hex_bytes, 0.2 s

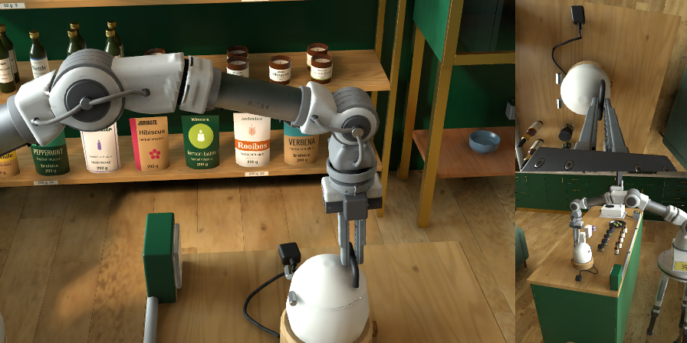R 138 726 871, 7 100 1, 100 -7 6, 9. Camera 910, 0 55 84, 100 1 0

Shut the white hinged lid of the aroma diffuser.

803810816800800800EA2
